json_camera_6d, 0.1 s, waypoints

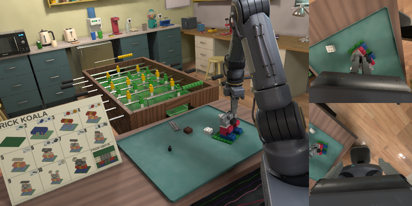R 666 -180 871, 10 91 41, 96 3 -29, 110. L 355 32 1101, 10 90 41, 4 41 -91, 8. Base. Camera 642, -10 -91 -41
{"right": {"position": [0.666, -0.180, 0.871], "rotation": [0.277, -0.423, 0.863, 0.956, 0.028, -0.294], "gripper": 0.110}, "left": {"position": [0.355, 0.032, 1.101], "rotation": [0.994, -0.105, -0.005, 0.039, 0.412, -0.910], "gripper": 0.008}, "base": [0.000, 0.000, 0.000]}

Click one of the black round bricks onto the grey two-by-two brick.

{"right": {"position": [0.666, -0.180, 0.871], "rotation": [0.277, -0.423, 0.862, 0.956, 0.028, -0.294], "gripper": 0.110}, "left": {"position": [0.355, 0.037, 1.104], "rotation": [0.994, -0.108, -0.002, 0.043, 0.410, -0.911], "gripper": 0.006}, "base": [0.000, 0.000, 0.000]}
